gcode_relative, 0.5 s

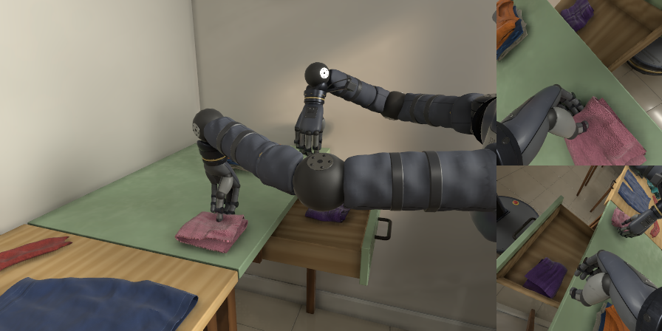R 514 -217 901, -2 -31 -95, 5 95 -31, 24, tips 15 27 125, 20 66 126, 4 67 126, -13 67 121, -27 69 109. L 657 140 824, 1 44 -90, 2 90 44, 19, tips 15 -30 125, 21 -64 126, 4 -65 125, -12 -65 122, -27 -69 110. Base. Camera 284 823 1201, 38 -87 -31, -92 -39 -4

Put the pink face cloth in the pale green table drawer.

T1 G91 G1 X0.0 Y0.0 Z0.0 A0.0 B0.0 C0.0 S24.1
T2 G91 G1 X0.3 Y4.9 Z-1.6 A5.9 B-0.4 C0.0 S0.0
T2 M100 (thumb) 0.1 -8.8 0.1
T2 M100 (index) 0.1 9.6 -0.1
T2 M100 (middle) 0.0 7.6 0.2
T2 M100 (ring) 0.0 7.6 0.1
T2 M100 (little) 0.0 9.0 0.0
